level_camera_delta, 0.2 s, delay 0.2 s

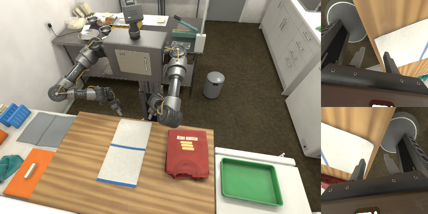R -357 1059 768, 26 95 -14, -33 23 91, 51. L -95 1058 721, -30 95 -4, -63 -23 -74, 51. Base. Camera 1143, -2 79 61, 100 3 0

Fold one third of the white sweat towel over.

R508495475507481522500 L483496480499519476500 B500500500
